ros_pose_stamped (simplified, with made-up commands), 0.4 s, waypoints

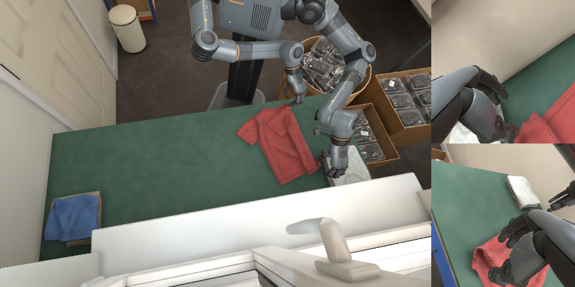R 259 281 103, 7 -13 -99, 51 86 -7, 45, tips 17 16 124, 26 77 125, 6 77 124, -15 77 121. L 551 482 105, 1 -3 -100, -85 -52 0, 44, tips 17 -16 124, 26 -77 125, 6 -77 125, -15 -77 121. Base. Camera 940 134 974, -36 -11 -93, -33 94 1
right_pose: {position: {x: 0.2594, y: 0.2815, z: 0.1033}, orientation: {x: 0.260, y: 0.963, z: -0.053, w: 0.053}}
right_gripper: {position: 0.0447}
right_thumb: {thumb_x: 0.0169, thumb_y: 0.0160, thumb_z: 0.1237}
right_index: {index_x: 0.0263, index_y: 0.0772, index_z: 0.1246}
right_middle: {middle_x: 0.0056, middle_y: 0.0773, middle_z: 0.1244}
right_ring: {ring_x: -0.0153, ring_y: 0.0769, ring_z: 0.1213}
left_pose: {position: {x: 0.5509, y: 0.4818, z: 0.1054}, orientation: {x: 0.873, y: -0.488, z: 0.013, w: 0.008}}
left_gripper: {position: 0.0441}
left_thumb: {thumb_x: 0.0172, thumb_y: -0.0163, thumb_z: 0.1236}
left_index: {index_x: 0.0263, index_y: -0.0768, index_z: 0.1250}
left_middle: {middle_x: 0.0056, middle_y: -0.0770, middle_z: 0.1248}
left_ring: {ring_x: -0.0153, ring_y: -0.0772, ring_z: 0.1210}
base: {forward: 0.0000, left: 0.0000, turn_left: 0.000}

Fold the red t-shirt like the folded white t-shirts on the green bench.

right_pose: {position: {x: 0.2849, y: 0.2832, z: 0.0508}, orientation: {x: 0.304, y: 0.952, z: -0.028, w: 0.030}}
right_gripper: {position: 0.0449}
right_thumb: {thumb_x: 0.0168, thumb_y: 0.0155, thumb_z: 0.1238}
right_index: {index_x: 0.0261, index_y: 0.0775, index_z: 0.1246}
right_middle: {middle_x: 0.0056, middle_y: 0.0772, middle_z: 0.1244}
right_ring: {ring_x: -0.0151, ring_y: 0.0776, ring_z: 0.1215}
left_pose: {position: {x: 0.5725, y: 0.4165, z: 0.0505}, orientation: {x: 0.893, y: -0.451, z: 0.001, w: 0.000}}
left_gripper: {position: 0.0442}
left_thumb: {thumb_x: 0.0170, thumb_y: -0.0156, thumb_z: 0.1235}
left_index: {index_x: 0.0261, index_y: -0.0773, index_z: 0.1246}
left_middle: {middle_x: 0.0056, middle_y: -0.0768, middle_z: 0.1247}
left_ring: {ring_x: -0.0155, ring_y: -0.0772, ring_z: 0.1209}
